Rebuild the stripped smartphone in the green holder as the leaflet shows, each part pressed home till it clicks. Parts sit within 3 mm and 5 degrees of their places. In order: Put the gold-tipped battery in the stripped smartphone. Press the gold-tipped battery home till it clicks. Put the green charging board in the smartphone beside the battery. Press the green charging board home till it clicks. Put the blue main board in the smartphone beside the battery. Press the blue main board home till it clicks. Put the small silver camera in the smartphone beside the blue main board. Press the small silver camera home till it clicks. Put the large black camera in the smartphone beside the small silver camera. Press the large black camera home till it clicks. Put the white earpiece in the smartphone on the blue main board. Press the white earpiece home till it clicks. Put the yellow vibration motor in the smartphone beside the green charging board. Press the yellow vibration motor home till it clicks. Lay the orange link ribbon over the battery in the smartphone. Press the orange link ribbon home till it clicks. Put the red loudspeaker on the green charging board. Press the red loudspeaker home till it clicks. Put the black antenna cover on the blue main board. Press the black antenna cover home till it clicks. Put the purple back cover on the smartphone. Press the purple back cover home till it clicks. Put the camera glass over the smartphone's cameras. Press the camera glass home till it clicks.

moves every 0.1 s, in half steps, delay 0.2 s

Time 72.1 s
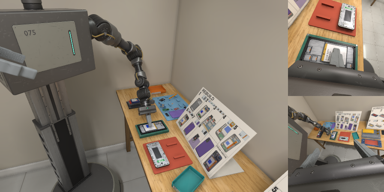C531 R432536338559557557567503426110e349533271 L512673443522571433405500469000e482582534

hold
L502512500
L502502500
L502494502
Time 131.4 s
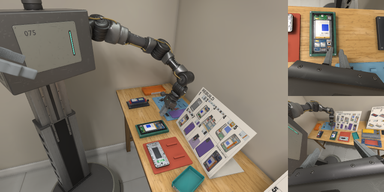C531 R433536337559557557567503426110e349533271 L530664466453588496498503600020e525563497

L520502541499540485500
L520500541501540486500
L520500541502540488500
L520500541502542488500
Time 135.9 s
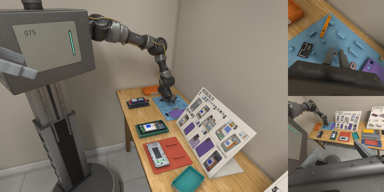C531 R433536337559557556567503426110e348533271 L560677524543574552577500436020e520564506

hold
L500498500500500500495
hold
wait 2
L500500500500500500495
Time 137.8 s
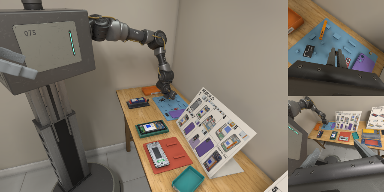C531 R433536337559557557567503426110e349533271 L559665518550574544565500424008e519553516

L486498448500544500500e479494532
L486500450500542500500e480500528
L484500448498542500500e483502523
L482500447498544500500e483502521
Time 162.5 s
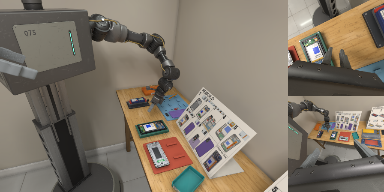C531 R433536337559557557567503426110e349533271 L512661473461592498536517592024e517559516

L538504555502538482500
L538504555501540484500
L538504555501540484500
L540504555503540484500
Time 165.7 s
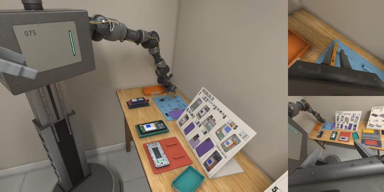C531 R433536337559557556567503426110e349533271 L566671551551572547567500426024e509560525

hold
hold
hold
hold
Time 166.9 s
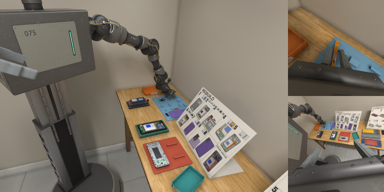C531 R433536337559557556567503426110e349533271 L566677551556564552568500427024e509568521

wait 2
L500500500500500500495
hold
L500500500500500500495
L498500500500500500495
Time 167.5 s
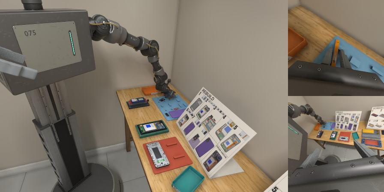C531 R433536337559557556567503426110e349533271 L566677551556564552568500427019e509569520

hold
L500500500500500500496
hold
L500500500500500500496
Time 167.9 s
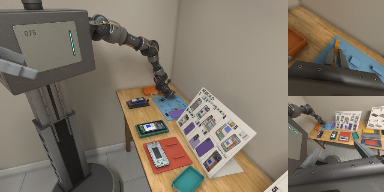C531 R433536337559557556567503426110e349533271 L566677551556564552568500427013e509569520

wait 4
L500480498
L498458498
L499440496496496499500
L494438489492494500500
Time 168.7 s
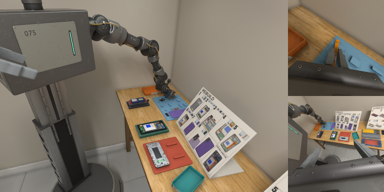C531 R433536337559557556567503426110e349533271 L566675551556564552568500427012e509565522

L491444474484486501500
L488456461475480501500
L485474452469476502500
L482488449469474502500
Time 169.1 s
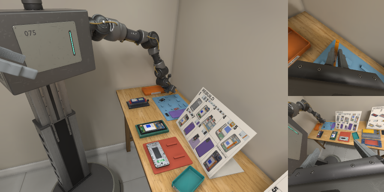C531 R433536337559557556567503426110e349533271 L564664547553568550572494431012e509554528

L480496447469472504500
L479496445469470504500
L479492445471468504500
L476492446473468504500
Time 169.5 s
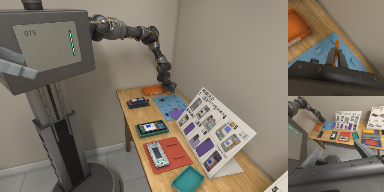C531 R433536337559557556567503426110e349533271 L561661537544579544583482448012e509549530

L477490444473468504500
L477492444474468507500
L475492444474466507500
L473494441476464507500
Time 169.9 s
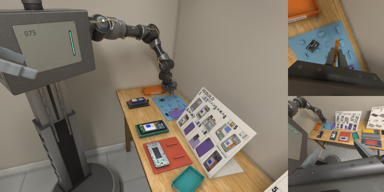C531 R433536337559557556567503426110e349533271 L557660527533587536593476471012e509547530

L473494441478464508500
L471494443480464510500
L471494443480464510500
L471494443481464510500
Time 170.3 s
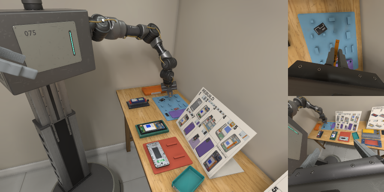C531 R433536337559557556567503426110e349533271 L552659515521594528598478497012e511547528

L471496441483464513500
L471498441485462513500e514506481
L471498443487462514500
L469498442487462514500
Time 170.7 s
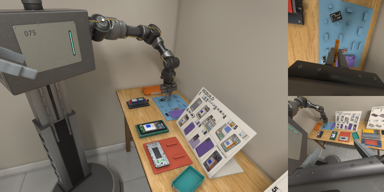C531 R433536337559557556567503426110e349533271 L546658504508598520596487524012e513549526

L467500444488462516500
L469500444488462516500
L469500442490462516500
L471500445494460517500
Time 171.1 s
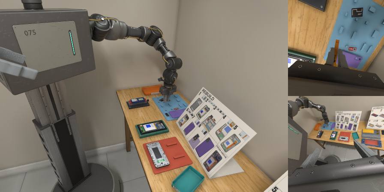C531 R433536337559557557567503426110e348533271 L540657493495599512587498548012e515551522

L471502443494460517500
L471502445496462518500
L468504446498464518500
L468504446498462518500
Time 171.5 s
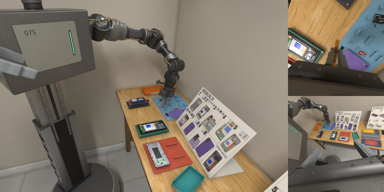C531 R433536337559557556567503426110e348533271 L535658482482598504571510570012e517555517

L468504446500462520500
L470504447502464521500
L472506447504464521500
L470506447504464521500
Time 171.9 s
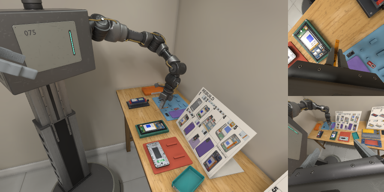C531 R433536337559557556567503426110e348533271 L528658471469595497549518585012e519560512

L470506449505464524500e511518466
L472506449505464524500e514512464
L474508450507466524500e512516460
L473508452510466522500e511522459
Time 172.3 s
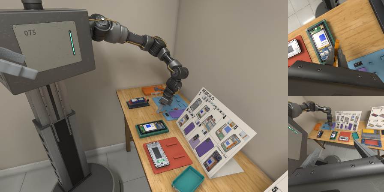C531 R433536337559557556567503426110e349533271 L523660461457590491524521595012e521564505

L473510452512468523500e509520457
L475508452514468523500e509520455
L475508454513468525500e505524454
L474510456513468525500e503528456
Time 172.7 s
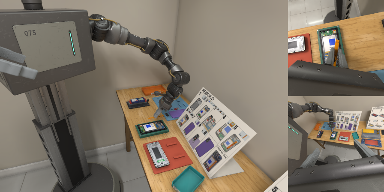C531 R433536337559557556567503426110e349533271 L518661451446583486499516599012e523568496

L476522456513470525500e501532447
L478534459514472523500e500534441
L486542469511480517500
L493542482
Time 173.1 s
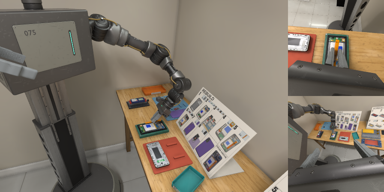C531 R433536337559557556567503426110e349533271 L513665442436574480476505597012e523574486

L497530495502498502500
hold
hold
hold
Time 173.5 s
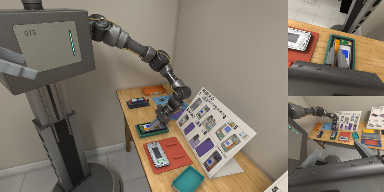C531 R433536337559557557567503426110e349533271 L512671439433571479470500595012e523578479

hold
hold
hold
L500506500
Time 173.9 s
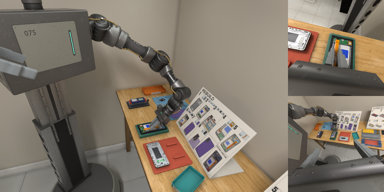C531 R433536337559557557567503426110e349533271 L512671439433571479470500595012e523578480

L502512500
hold
L500504498500500500510
L500500500500500500507
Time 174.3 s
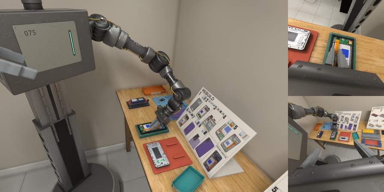C531 R433536337559557556567503426110e349533271 L512673439433571479470500595012e522579478

hold
hold
hold
L500494500500500498500
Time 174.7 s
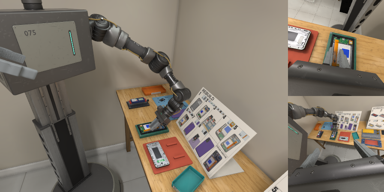C531 R433536337559557556567503426110e349533271 L512673439433571479470500595019e522579478

L500490500
L500490500
L498496500500500498500
hold
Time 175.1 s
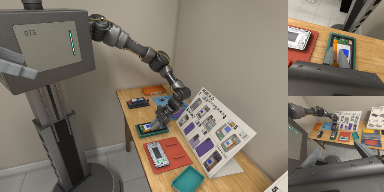C531 R433536337559557557567503426110e349533271 L512672439433571479470500595019e522578480

hold
hold
L500500500500492500500
L500500500500484502500
L500500500500480502500
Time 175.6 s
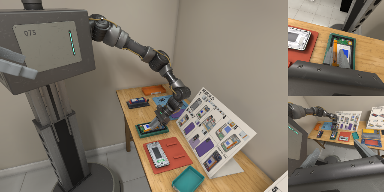C531 R433536337559557557567503426110e349533271 L512672439434572479469500595019e522578481

L500498500500482500500
hold
hold
hold
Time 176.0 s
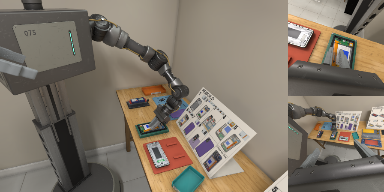C531 R433536337559557557567503426110e349533271 L512672439437572471458500591019e521578488

L500500498500500500481
hold
hold
hold
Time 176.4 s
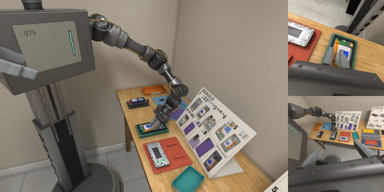C531 R433536337559557557567503426110e349533271 L512672439437572471458500591018e521578487

hold
L500504500
L500508500
L500508500
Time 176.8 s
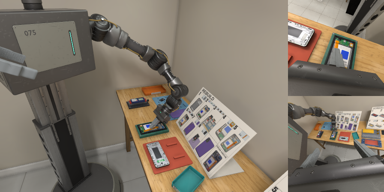C531 R433536337559557556567503426110e349533271 L512672439437572471458500591000e521578487

hold
L500502502500508500500
L500502502500514500500
L500502502500518500500
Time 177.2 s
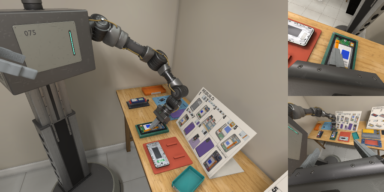C531 R433536337559557556567503426110e349533271 L512673439436572471459500591000e521579486

L500502500500516500500
L500500500500512500500
hold
L500496502
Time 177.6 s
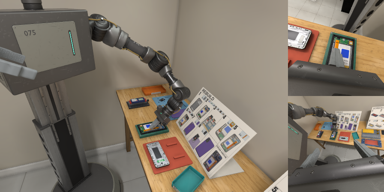C531 R433536337559557557567503426110e349533271 L512673439434572478469500595000e522579480

L500492502
hold
L500496500500500500519
hold
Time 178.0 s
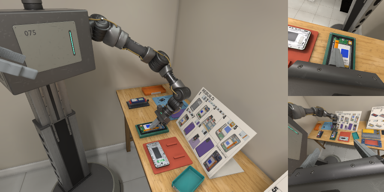C531 R433536337559557556567503426110e349533271 L512672439434572479469500595000e522578480

hold
hold
hold
hold
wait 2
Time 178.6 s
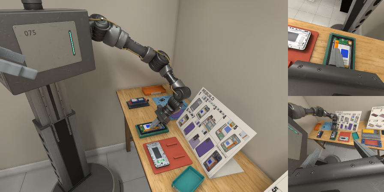C531 R433536337559557556567503426110e349533271 L512672439433572479469500595006e522578480

hold
hold
L500500500500500500481
hold
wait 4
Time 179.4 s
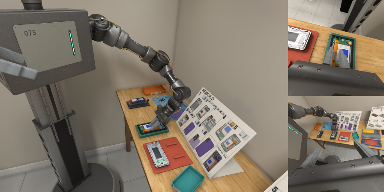C531 R433536337559557556567503426110e349533271 L512672439433572479469500595018e522578480

hold
hold
L498504500
L498510500
L496518499
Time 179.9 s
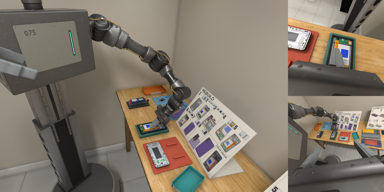C531 R433536337559557556567503426110e349533271 L512672439434572479469500595000e522578480

L496520499
L496520499
L496520499
L496516499
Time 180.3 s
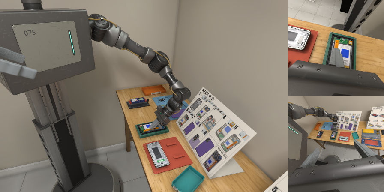C531 R432536337559557557567503426110e349533271 L512673439433571478469500595000e522579478

L498506500
L498498500
L500488500
hold
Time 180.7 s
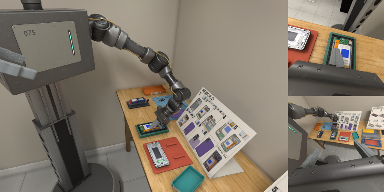C531 R433536337559557557567503426110e348533271 L512673439433571479469500595000e522579479

L500500500
L498510500
hold
hold
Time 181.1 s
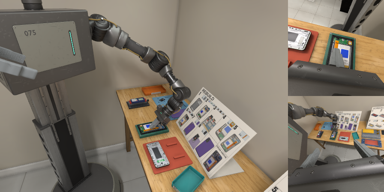C531 R433536337559557556567503426110e349533271 L512673439434572479469500595000e522579480

hold
hold
L502482500
L502462502500502498526
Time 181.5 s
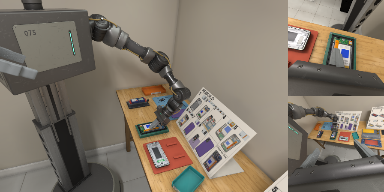C531 R433536337559557556567503426110e349533271 L512673439433571479469500595000e522579479

L508450510495510493500
L514456519490518488500
L521470525487526483500e512460531
L525482528486530481500
